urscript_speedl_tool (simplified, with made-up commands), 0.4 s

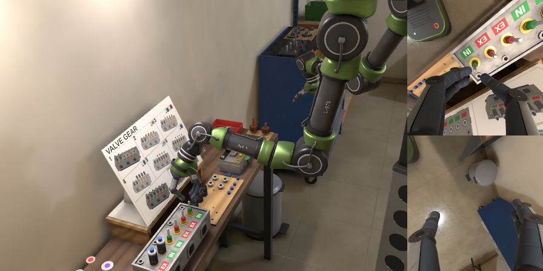R 439 908 1801, -12 96 26, -67 -27 69, 126, tips 0 -75 146, 12 74 147, -12 74 147. L -122 866 1110, 0 100 0, -92 0 -39, 17, tips 0 18 145, 12 -14 146, -12 -17 147. Base. Camera 1867, -4 50 87, 100 8 0

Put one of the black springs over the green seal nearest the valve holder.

right: speedl(in_tool([0.000, 0.000, 0.000, 0.00, 0.00, 0.00]), a=5)
right: rq_move(0)
right: set_thumb([0.000, 0.000, 0.000])
right: set_index([0.000, 0.000, 0.000])
right: set_middle([0.000, 0.000, 0.000])
left: speedl(in_tool([-0.007, -0.005, -0.007, 0.00, 0.00, 0.00]), a=5)
left: rq_move(207)
left: set_thumb([0.000, 0.012, 0.001])
left: set_index([0.000, -0.013, 0.001])
left: set_middle([0.000, -0.010, -0.001])
set_base([-0.001, -0.001, 0.000])
